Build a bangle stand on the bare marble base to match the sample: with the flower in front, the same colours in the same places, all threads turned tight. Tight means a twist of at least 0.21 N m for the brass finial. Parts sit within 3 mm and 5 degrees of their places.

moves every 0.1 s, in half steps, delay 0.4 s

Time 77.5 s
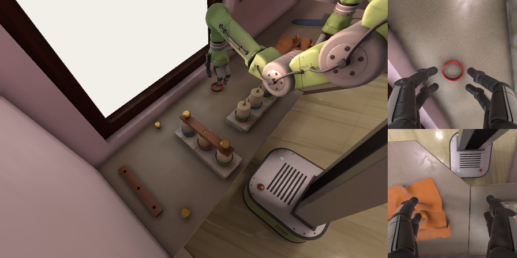C554 R614617423500600500432500426126t518426647i518574647m482574647r482426647e667576371 L512638420500600500543500410056t519536646i518464646m482464646r482536646e554585356

L501540496t500497500i500503500m500503500r500498500
L500524498502502502500t500495500i500505500m500505500r500495500
L500510498
Lt500495500i500505500m500505500r500495500
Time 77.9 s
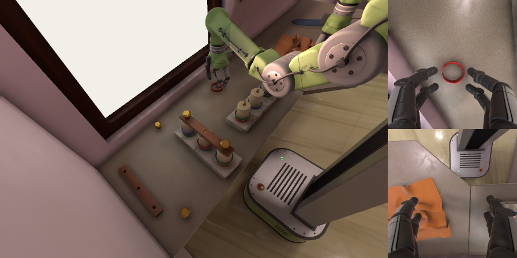C554 R614618423500600500432500426126t518426647i518574647m482574647r482426647e667576371 L512642420500600500543500410056t519536646i518464646m482464646r482536646e554586356

Lt500496500i500505500m500504500r500496500
Lt500488497i500518496m500517496r500483496
Lt500477492i500534487m500533488r500467488
Lt500472489i500540482m500539483r500461483
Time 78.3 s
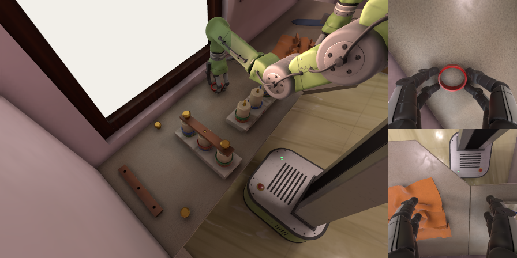C554 R614618423500600500432500426126t518426647i518574647m482574647r482426647e667576371 L512648420500600500542500409049t519532646i518467646m482468646r482533646e554587355

Lt500476491i500534486m500532487r500468487
L502498498t499481494i500528490m500526490r500473490
L503496496t499484495i500524492m500523492r500477492
Lt499486496i500522494m500520494r500480494
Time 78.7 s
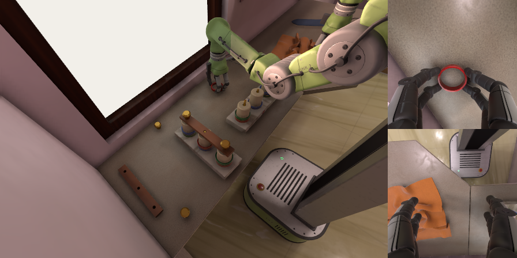C554 R614618423500600500432500426126t518426647i518574647m482574647r482426647e667576371 L512649420500600500542500409042t519529646i518471646m482472646r482528646e554587355

Lt499487497i500520495m500518495r500482495
Lt499488497i500519495m500517495
Lr500483495
L505484495t499488497i500518495m500516495r500484495
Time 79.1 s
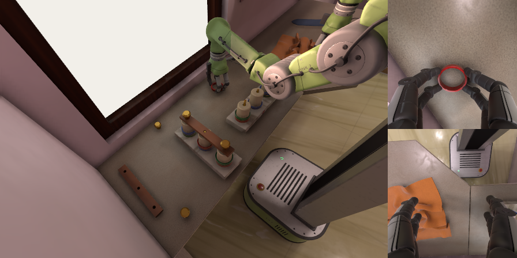C554 R614618423500600500432500426126t518426647i518574647m482574647r482426647e667576371 L512648419500600500542500409041t519528646i518471646m482473646r482528646e554587355

L513458486r500484496
L530438471500500500500m500515496
L552432451m500516496
L568434436
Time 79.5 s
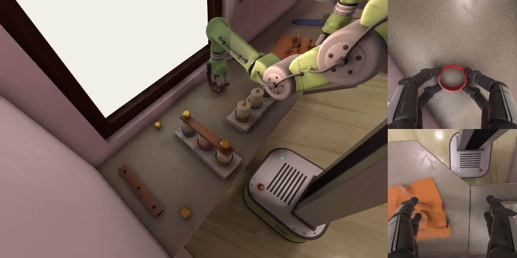C554 R614618423500600500432500426126t518426647i518574647m482574647r482426647e667576371 L512648419500600500542500409042t519529646i518471646m482472646r482528646e555587355

L571436430
L570438432
L570438432
L570444434496498497500
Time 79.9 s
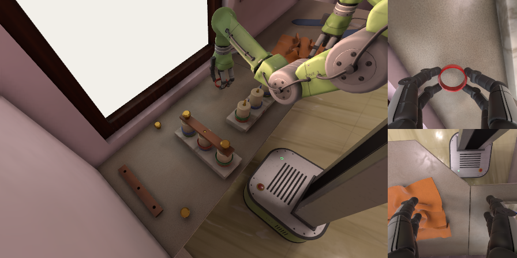C554 R614618423500600500432500426126t518426647i518574647m482574647r482426647e667576371 L518638414499600501542501409042t519529646i518471646m482472646r482528646e559588349

L570452434
L563474439496500497500
L555502446
L540518461
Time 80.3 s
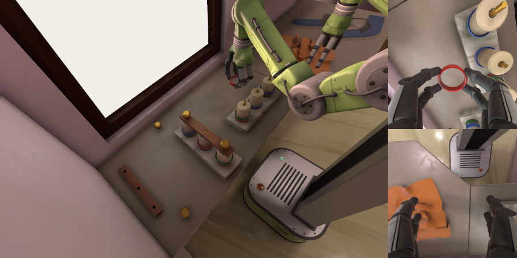C554 R614617423500600500432500426126t518426647i518574647m482574647r482426647e667576371 L532624400499600501542502409042t519529646i518471646m482472646r482528646e568588336

L520514481
Le510462482
hold
hold
